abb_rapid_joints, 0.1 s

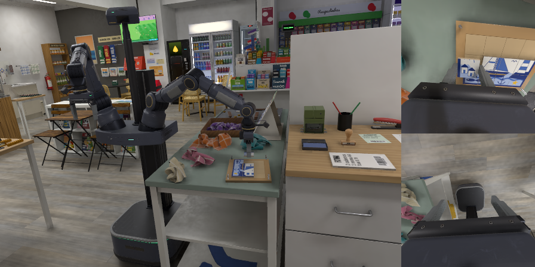R joints -46 35 -18 83 -7 74 33, 446 5 306, 0 0 -100, 0 -100 0, 110. L joints 61 49 -32 56 23 60 10, 198 758 59, 1 0 -100, 99 14 0, 49. Torso joints 558. Base. Camera 1526 979 576, -90 -32 -28, -31 95 -8
T_ROB_R: MoveAbsJ [-46.5,35.3,-17.8,82.8,-7.2,73.8,33.5], vmax, fine, tool0;
T_ROB_R: g_MoveTo 110.0;
T_ROB_L: MoveAbsJ [61.2,49.1,-31.9,56.5,23.4,60.1,10.4], vmax, fine, tool0;
T_ROB_L: g_MoveTo 48.9;
Set_torso [558.1];
Set_base [0.0,0.0,0.0];

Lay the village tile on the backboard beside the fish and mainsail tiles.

T_ROB_L: MoveAbsJ [61.4,49.4,-31.8,56.2,23.5,60.0,10.4], vmax, fine, tool0;
T_ROB_L: g_MoveTo 42.9;
Set_base [0.2,0.0,0.0];
